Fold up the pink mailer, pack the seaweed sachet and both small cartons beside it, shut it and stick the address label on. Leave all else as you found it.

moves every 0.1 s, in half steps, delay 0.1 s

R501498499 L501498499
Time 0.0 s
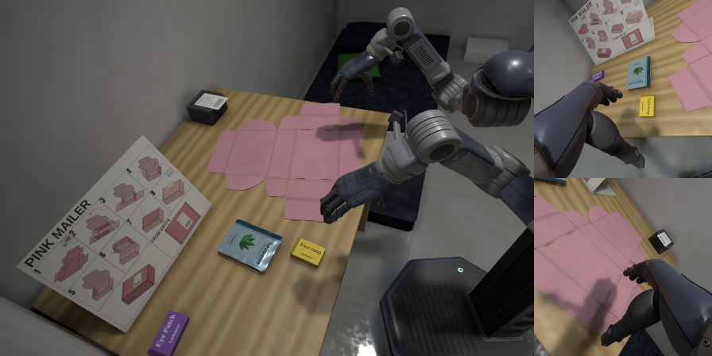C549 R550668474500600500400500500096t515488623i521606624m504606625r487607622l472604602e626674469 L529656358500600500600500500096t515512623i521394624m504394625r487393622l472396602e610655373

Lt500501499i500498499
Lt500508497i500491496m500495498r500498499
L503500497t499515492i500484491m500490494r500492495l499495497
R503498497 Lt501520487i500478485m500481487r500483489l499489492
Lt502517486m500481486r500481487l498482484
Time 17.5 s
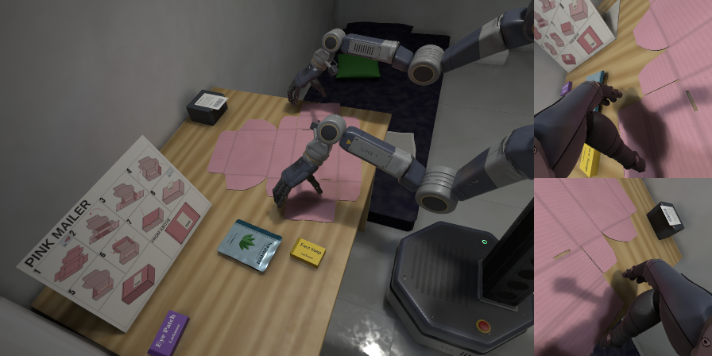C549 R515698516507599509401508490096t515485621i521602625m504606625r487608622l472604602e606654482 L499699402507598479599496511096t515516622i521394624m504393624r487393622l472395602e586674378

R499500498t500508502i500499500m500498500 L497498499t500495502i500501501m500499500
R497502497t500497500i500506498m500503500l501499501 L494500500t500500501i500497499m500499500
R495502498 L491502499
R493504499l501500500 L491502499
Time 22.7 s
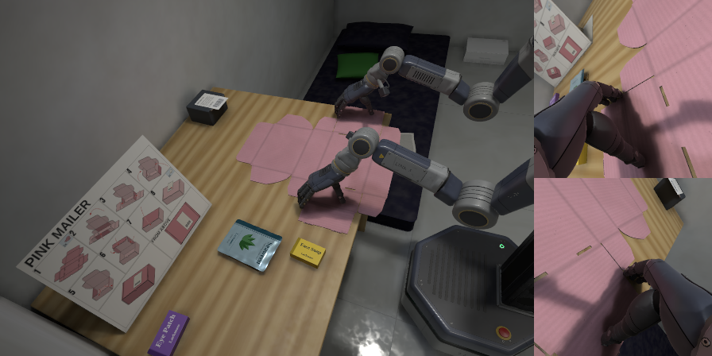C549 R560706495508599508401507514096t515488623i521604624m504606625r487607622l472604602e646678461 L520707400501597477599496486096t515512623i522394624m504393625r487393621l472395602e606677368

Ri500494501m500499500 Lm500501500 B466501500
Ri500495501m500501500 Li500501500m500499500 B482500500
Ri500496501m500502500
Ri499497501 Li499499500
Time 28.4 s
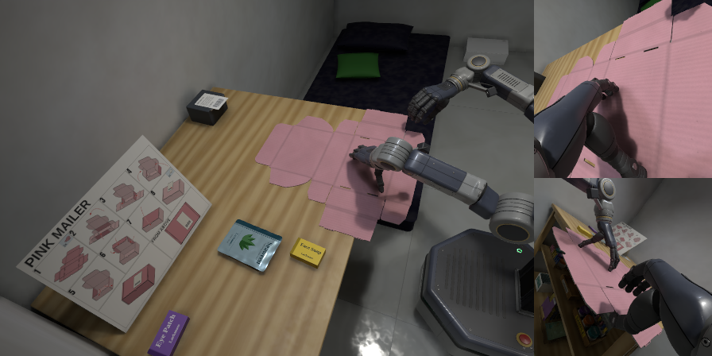C549 R607698470447581473428441464044t515517624i521576625m504576625r488577622l472579610e689684432 L558709426498600501520502402096t515526615i521381616m505381616r487380614l471384593e622679358

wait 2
R495500504
R493502505 Lm497499502
Lm496498502
hold
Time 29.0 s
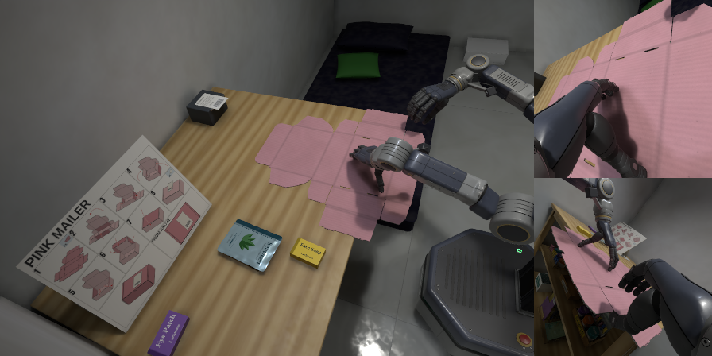C549 R607698470447581473428441464044t515517624i521576625m504576625r488577622l472579610e689684433 L558709426498600502520502402096t515526615i521381616m505381617r487380614l471384593e622679358

hold
R489534494500502500500 Lt499499501
R480564484500504500500
R471552473 Lt499498501
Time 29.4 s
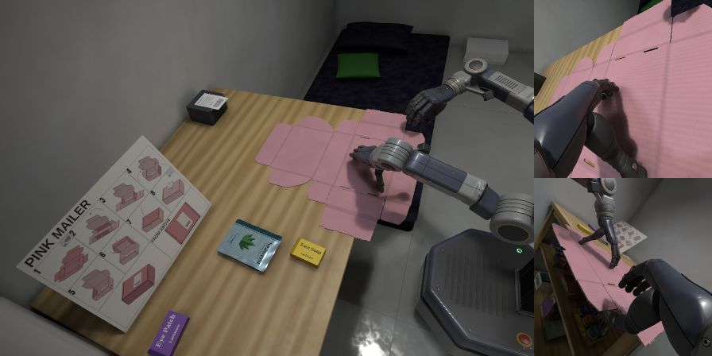C549 R605703469447581474427441465044t515517624i521576625m504576625r488577622l472579610e689684432 L558709426498600502519502402096t515526615i521381616m504380617r487380614l471384593e622679358

R464522465500502500500 Lm497500502
R465492467
R471468473 Lm497501502
R478452479
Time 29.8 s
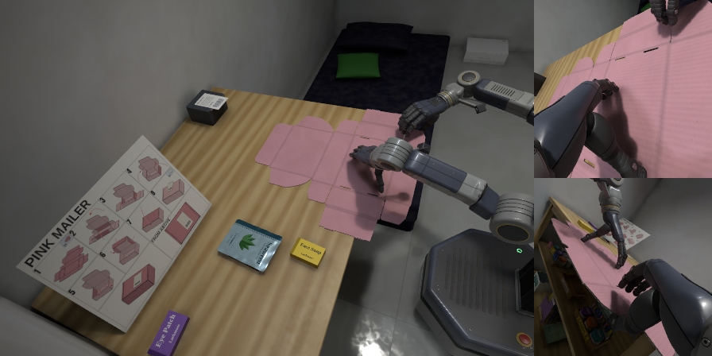C549 R598706462447581475427441466046t514515624i521576625m504576625r488577622l472579610e692684430 L558709426498600502520502402096t515526615i521381616m503379617r487380614l471384593e622679358

R483444479t501502500 Lt500497501m498502502
R481448469t501503500
R479462455 Lm498503502
R481482443
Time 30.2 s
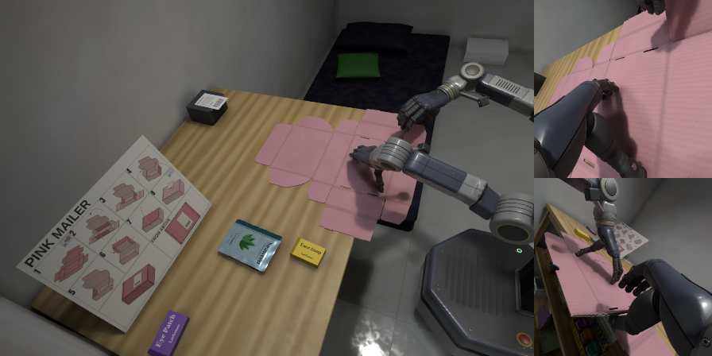C549 R594694456447581475427441466045t514516624i521576625m504576625r488577622l472579610e693684431 L558709426498600502519502402096t515526615i521381616m504378617r487380614l471384593e622679358

R481500439 Lm498504503
R479518439t502502500 Lm498504503
R478532446 Lt500497502m498505503
R479546459
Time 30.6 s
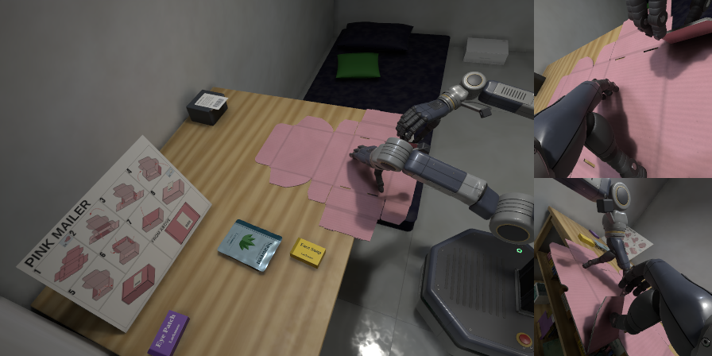C549 R590695443447581475427441465044t514518624i521576625m504576625r488577622l472579610e698683428 L558709426498600502519502402096t515526615i521381616m503378617r487380614l471384593e622679358

R480552472
R487536484t502500500 Lt500496502m499506503
R494508496t501499501
R493462505t501498501
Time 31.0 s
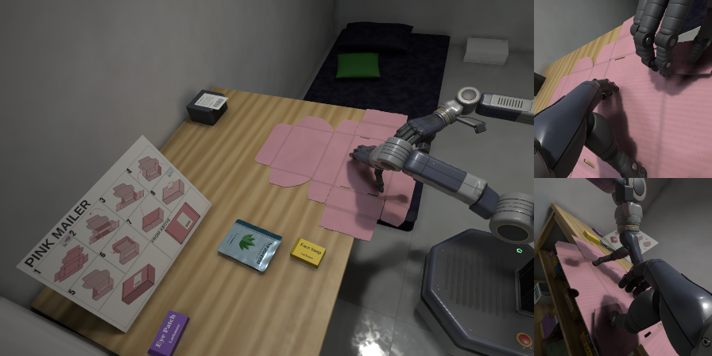C549 R587703438447581475427441466041t515520624i521576625m504576625r488577622l472579610e700683428 L558709426498600502519502402096t515526615i521381616m503379617r487380614l471384593e622679358

R489422515 Lt500495502m499507504
R485410537500498500500t501498500
R481420558500494500500t499499500
R470448575500492500500 Lm499508504
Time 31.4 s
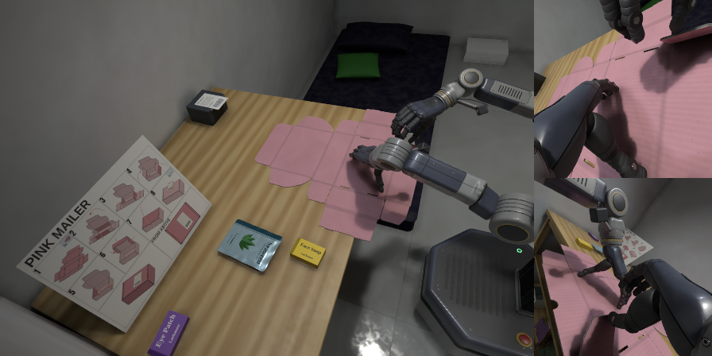C549 R585687443447581474428441464044t516518625i521576625m504576625r488577622l472579610e695684432 L558709426498600502520502402096t515526615i521381616m504379616r487380614l471384593e622679358

R461474583500492500500 L502530495492498497500
R453494591500492500500 L504528494497498508500m499509504
R450506592500490500500 L507526495503498523500
R450508592500490500500 L506526493507498527500m498509504
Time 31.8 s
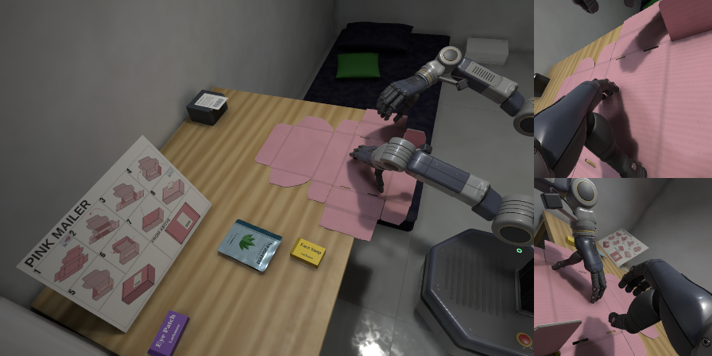C549 R576682462449581471430441460044t515517625i521576625m504576625r488577622l472579610e677684445 L558709426492600503520504402096t515526614i521381616m504379617r487380614l471384593e623680357

R449510591500492500500 L504524494509500527500t501494503
R442518585500492500500 L502524495505500517500
R436526576502492499500
R438528565502492499500 L498524494502498499500m499509503
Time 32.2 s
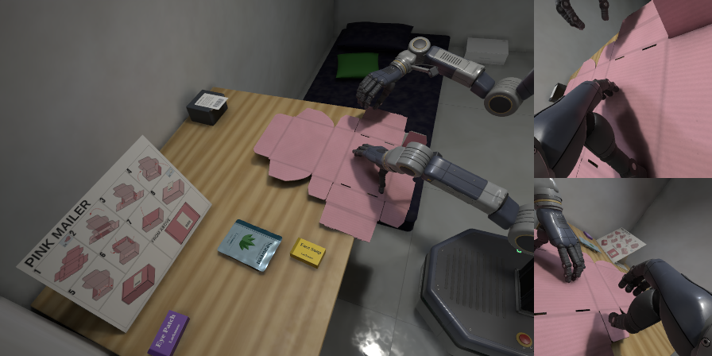C549 R564685481451580466434441455044t515517625i521576625m504576625r488577622l472579610e661676462 L558709426475596507518512402096t515526614i521381616m504380618r487380614l471384593e631683352

R442526554502494499500
R455522543502496499500
R476512521
Lt501494504m499509502
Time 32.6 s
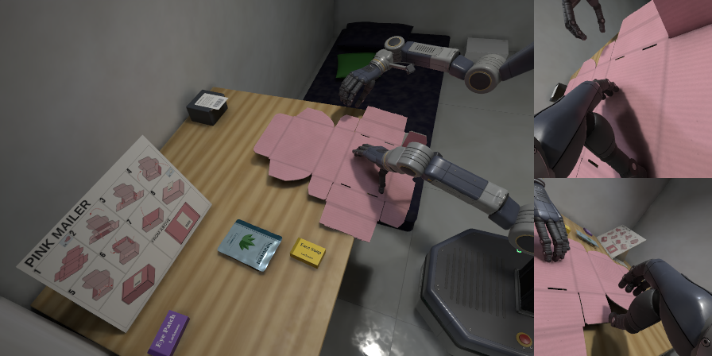C549 R553690492453581464436441451044t515517625i521576625m504576625r488577622l472579610e648663474 L558709426475596507518512402096t515526614i521381616m504380618r487380614l471384593e631683352

hold
hold
Lm499509502
hold
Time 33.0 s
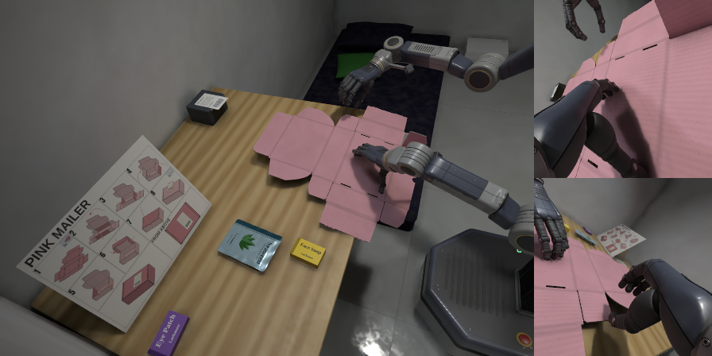C549 R553690493453581465436441451044t515517625i521576625m504576625r488577622l472579610e647662475 L558709427475596507519512403096t515527615i521381616m504380617r487380614l471384593e631683352

R498502496 Lm499509503
R500502494 Lt501493503
hold
R499500498
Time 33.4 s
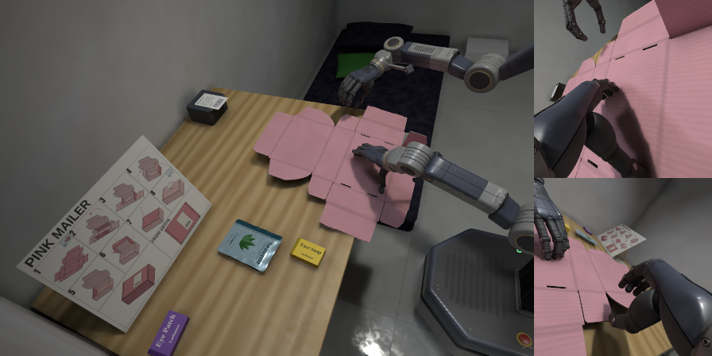C549 R553690492453581465436441451044t515517625i521576625m504576625r488577622l472579610e647663475 L558709426475596507519512403096t515527615i521381616m504381617r487380614l471384593e631683352

Li499500500
hold
R499520498500502500500 Lm499509504
R497544497500504500500
R497558497500506500500
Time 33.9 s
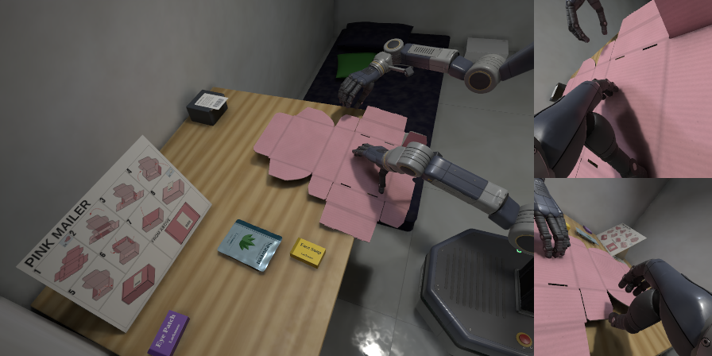C549 R553693492453581465435441452044t515517625i521576625m504576625r488577622l472579610e647663474 L558709426475596507519512403096t515527615i521381616m504381617r487380614l471384593e631683352

R497556497500508500500
R486538486
R470514475
R462502470 Lt501493504
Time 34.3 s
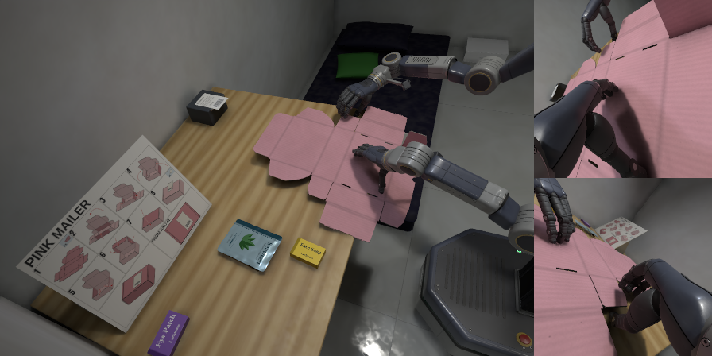C549 R551703490451581467433441455043t515518625i521576625m504576625r488577622l472579610e647664473 L558709426475596507519512403096t515527615i521381616m504381618r487380614l471384593e631683352

R461500469 L498526494501500497500
R474482468 L498526494496500486500
R490460465t501500500e518526480 L498528494490500472500
R490454461 L498530494488500466500m502508503
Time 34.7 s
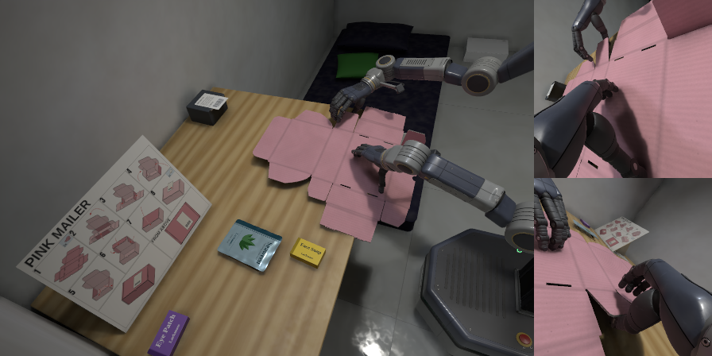C549 R544700484451581467433441454045t514516625i521576625m504576625r488577622l472579610e643662471 L558709427481598505519509402096t515527615i521381616m502381618r487380614l471384593e630682353

R483460453t501501499 L500530494485500465500
R474474448t501502499 L501530493489500474500t500492503i501500500
R471488445 Lm501508504
R473506444 Lt499495502
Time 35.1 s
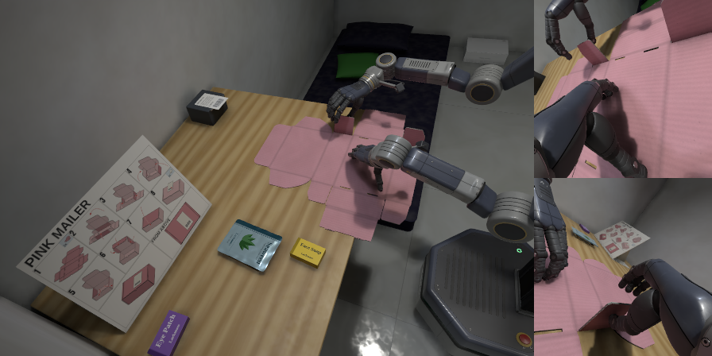C549 R540693473451581467433441454046t515515624i521576625m504576625r488577622l472579610e645666466 L557709427498600501520501402096t516524616i521381616m504381616r487380614l471384593e621678359

R474522448t501503500 Lt499496502
R479536455
R483548464t501503500 Lm501508505
R489536479 Lt499496502
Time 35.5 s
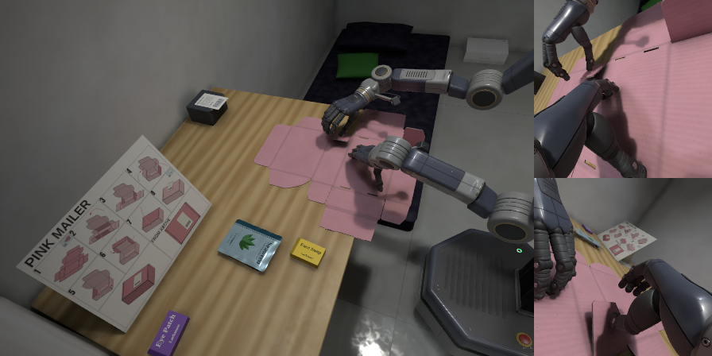C549 R535699462452581467433441454043t515518624i521576625m504576625r488577622l472579610e643667461 L557709427498600501521501402096t515524616i521381616m504381616r487380614l471384593e621679358

R497512493 Lt499497501
R503496501509492496500t501498501
R506484504519484494500t501497501
R508476508526480494500t501497501 Lm501508505
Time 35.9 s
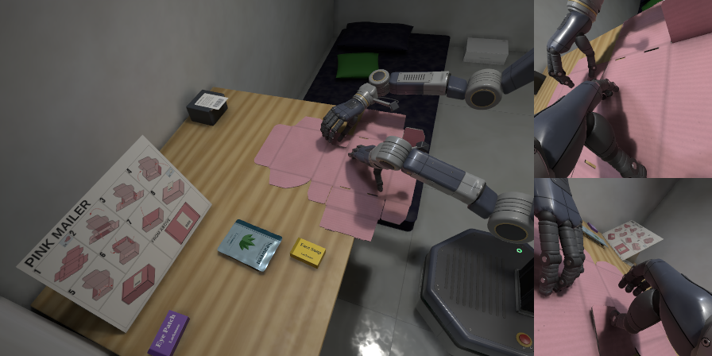C549 R534700461454583469434445449041t516520624i521576625m504576625r488577622l472579610e642666461 L557709427498600501521502402096t515524616i521381616m504381617r487380614l471384593e621679358

R508478510527480493500t500497501
R510480513528482495500 Lt499498501
R513484516530482494500t500498500
R513490516530482494500
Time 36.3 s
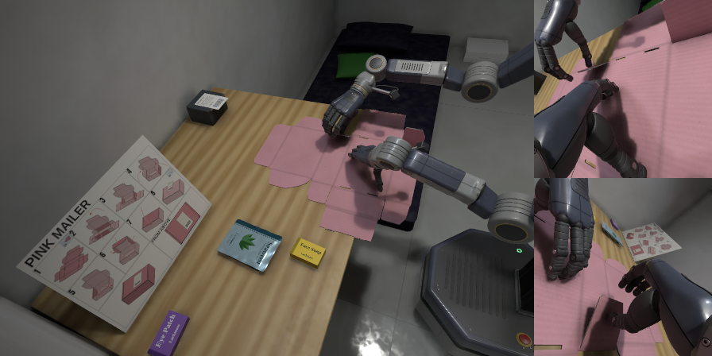C549 R537696464461590482441461429044t516517625i521576625m504576625r488577622l472579610e640663465 L557709427498600502521502402096t515524616i521381616m504381617r487380614l471384593e621679358

R514494518531484496500t500500499
R515498520531486496500t499501500
R515500522532488498500 Lt499499501
R517504519532488498500
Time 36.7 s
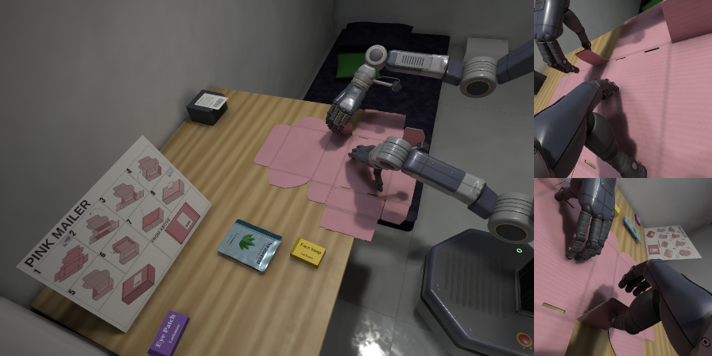C549 R541695469466594500450482416044t515517625i521576625m504576625r488577622l472579610e639660468 L557709427498600502521502402096t516525616i521381616m504381617r487380614l471384593e621679358

R517508519532488498500 Lt498499501
R510508513522492500500
R504504505
hold
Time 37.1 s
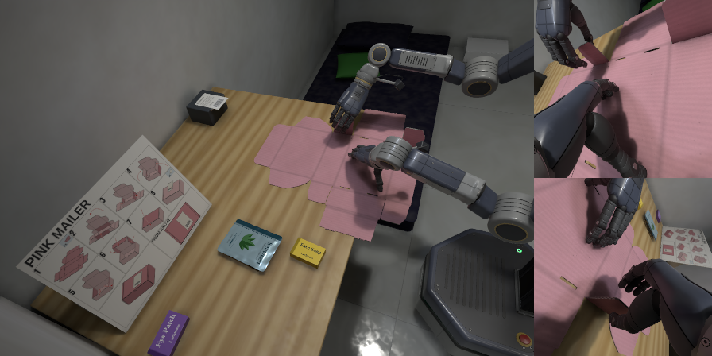C549 R543696473466593515456498410044t515517625i521576625m504576625r488577622l472579610e641661469 L557709427498600502521502402096t515525616i521381616m504381617r487380614l471384593e621679358

hold
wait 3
R501500502
Lm500507505
hold
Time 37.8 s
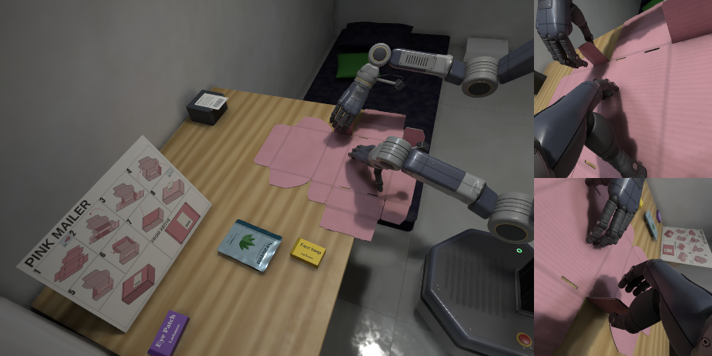C549 R544696473466593515455498410044t515517625i521576625m504576625r488577622l472579610e641661469 L557709427498600502521502402096t515525616i521381616m504381617r487380614l471384593e621679358

hold
Rt500506500i500495500m500495500r500495500l500496500 Lm500506504
L508532492
Rt500506500i500495500m500495500r500495500
Rt500506500i500495500m500495500r500495500l500496500 Lt499499500m501506503
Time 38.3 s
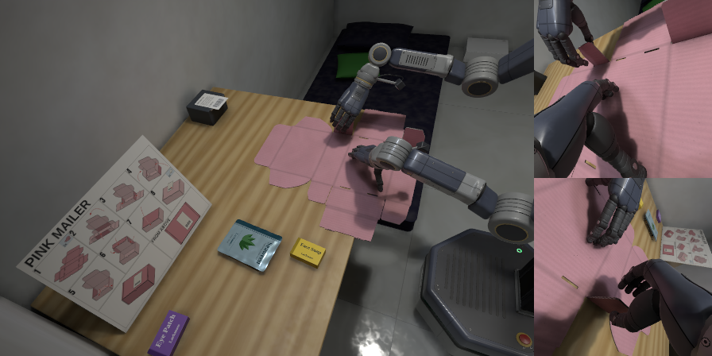C549 R544696473466593515455498410036t515521625i521573625m504573625r488573622l472576610e641661469 L557709427498600502521502402096t515525616i521381616m504381618r487380614l471384593e621679358

Rt500505500i500495500m500495500r500495500l501496500
Rt500506499i500495500m500495500r500495500l501496500
Rt500506499i500495500m500495500r500494500l500495500
Ri500495500m500495500r500495500l500495500
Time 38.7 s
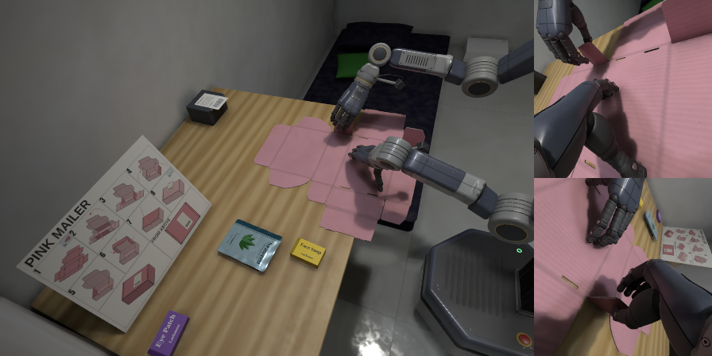C549 R544696473466593515455498410025t515527625i521567625m504567625r488567622l473572610e641661469 L557709427498600502521502402096t515525615i521381616m504381617r487380614l471384593e621679358

Ri500495500m500495500r500494500l500495500
Rt500503500i500495500m500495500r500494500l500494500 Lm501506503
Ri500495500m500495500r500494500l500494500 Lt499500500
Rt500503500i500495500m500495500r500494500l500494500
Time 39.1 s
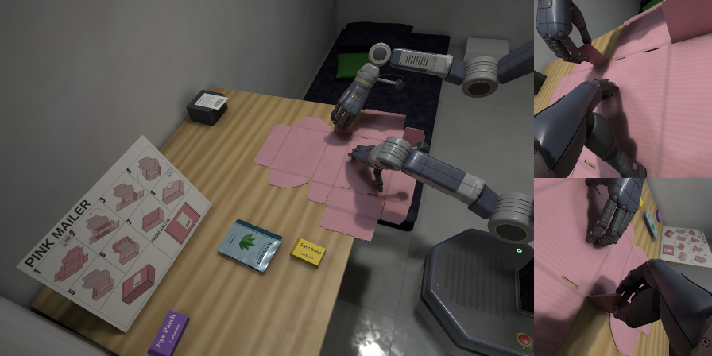C549 R544696473466593515455498410014t515532624i521561626m504561625r488560622l472565610e641661469 L557709427498600502521502402096t515525615i521381616m504381617r487380614l471384593e621679358

Rt500504500i500494500m500495500r500494500l500494500
Rt500504500i500494500m500495500r500494500l500494500
Rt500504500i500494500m500495500l500494500
Rt500502499i500498499m500499499r500498499l500493499 Lm501506504
